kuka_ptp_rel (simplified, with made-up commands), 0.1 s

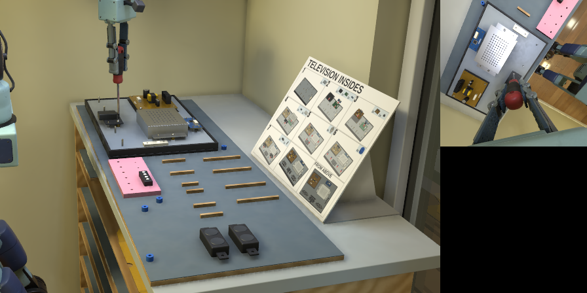R joints -91 24 -73 111 26 64 52, 383 215 212, 0 0 -100, -69 -72 0, 30. Torso joints 397. Base. Camera 57 -1533 644, 32 88 -35, 95 -32 4

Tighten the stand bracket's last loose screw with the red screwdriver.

PTP_REL {A1 1.92, A2 -1.80, A3 3.17, A4 0.02, A5 -2.26, A6 -0.68, A7 -9.40}
GRIP(16.3)
